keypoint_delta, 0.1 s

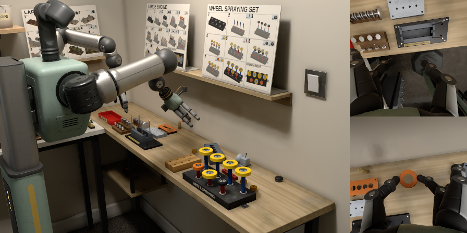R 21 597 1833, 53 81 24, 44 -2 -90, 37, tips 0 -29 145, 23 91 138, 0 26 147, -23 93 137. L -274 545 1885, 12 99 5, 32 0 -95, 55, tips 0 37 145, 23 -101 131, 0 -36 147, -23 -103 129. Base. Camera 718, -2 31 95, 100 5 0

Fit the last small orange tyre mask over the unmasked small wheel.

R502479451509500481493501506t500504499i500500500m500494498r500500500 L500500500501501496498501505t500500500i500498498m500500500r500501501 B500500500
